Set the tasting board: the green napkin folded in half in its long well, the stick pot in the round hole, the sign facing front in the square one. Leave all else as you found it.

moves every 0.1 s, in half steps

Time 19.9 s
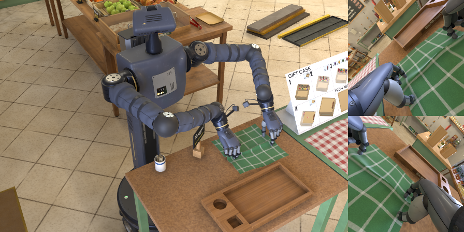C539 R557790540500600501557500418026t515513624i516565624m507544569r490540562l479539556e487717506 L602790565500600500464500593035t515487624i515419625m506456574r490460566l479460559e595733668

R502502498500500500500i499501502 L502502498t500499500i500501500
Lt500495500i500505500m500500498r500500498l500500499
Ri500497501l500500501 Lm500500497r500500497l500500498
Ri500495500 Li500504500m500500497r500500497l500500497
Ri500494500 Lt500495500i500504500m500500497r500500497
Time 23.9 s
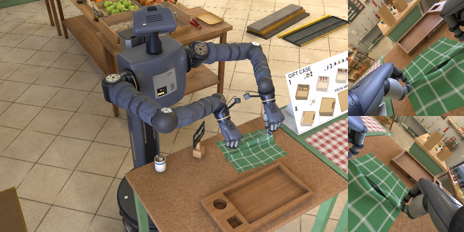C539 R558779540500600500557500418000t513533624i518541622m506545563r490542556l478542551e487711506 L602779565500600500464500593000t516459622i517446624m507455563r490457556l478458551e596730668

R500498500 Lt500493498
Rt502502500i499504502m500500499r500501499l500500499
Rm500499502r500500501l500500501 Li501506498
Rt501501500m500499503r500499503l501499502
Rm500499504l501499503 Lt500503502i499496502m500501508r500503507l501503506
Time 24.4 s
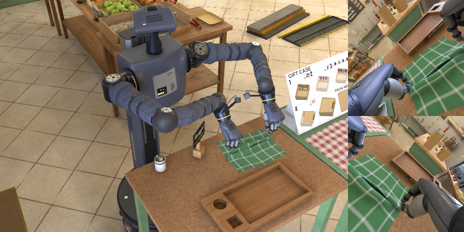C539 R558778540500600500557500418000t514534624i518547624m506544564r490543557l478542552e487711506 L602778565500600500465500593000t515458622i517447624m507455563r490457556l478458551e596730668

Rt501505498i500496498m500500503r500499503l501499503 Lt500501502i500499502m500501511r500503510l501503509
Rt502510497i502491496m500500501r500500501l500500501 Lt500499502
Rt502510497i501491496m500500499r500500499l500500499 Lt500502501i500499501m500500502r500500502l500500502
R500502500t501505498i500498499m500500499r500500499l500500499e502494502 L500502502t500514500i499488500m500500502r500500501l500500501
R500506502t501494500i498512502m500499504r500500502l500500502 L500506502t500522499i499480499
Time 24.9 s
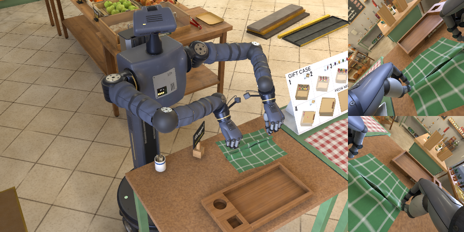C539 R558778540499600500557500418000t514536623i518546624m506544566r490542558l478541553e487711506 L602778565500600500465500593000t515463625i516443626m507456573r490460565l479461559e596730668

R500508502t500486501i498522503m500499507r500497504l500500504 L500508504t500523499i499478499
R500508502500498498500t500485502i498524502m500499507r500498506l500499503 L500508504500498502500
R500508500t500490501i498517500m500500502r500499505l500500502 L498508506
R500508500500498500500m500501502l500500502 L498508506500498500500
R500508500500498500500 L498508506
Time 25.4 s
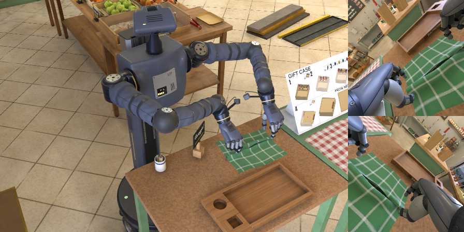C539 R558781540500600500558500418021t515521624i515572625m506543573r490540565l478540557e487712506 L602781566500600500463500593032t515485624i515421625m507456575r490460566l479461560e595730669

R500508500 L500508504500498500500
R500508500500498500500t500501500 L500508504
R500508500t500501500l501499501 L498508504500498500500
R500508502 L498508504
R500508502500498500500 L498508504500498500500
